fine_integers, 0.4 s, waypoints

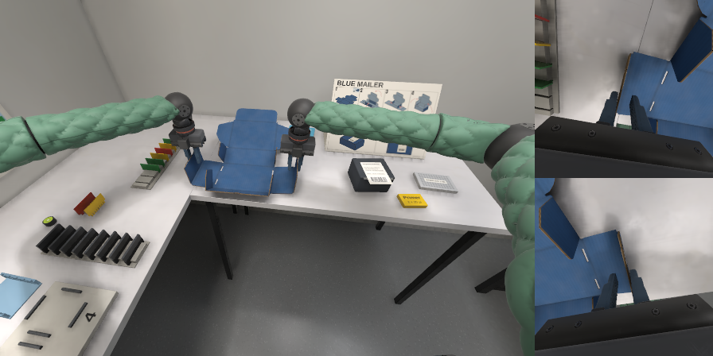R 744 -187 873, 1 2 -100, -25 -97 -3, 23. L 836 177 871, -1 -2 -100, -24 -97 3, 22. Base. Head -7 42. Camera 148 -11 1390, 73 -9 -68, -13 -99 0
74359,-18672,87291,-30914,3903,-101,2259,83608,17749,87122,30931,-3810,-121,2249,0,0,0,-1278,7400

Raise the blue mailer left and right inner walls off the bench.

74109,-19043,87291,-30983,3893,-77,2234,83602,17923,87060,31019,-3827,-78,2225,0,0,-2,-1267,7394
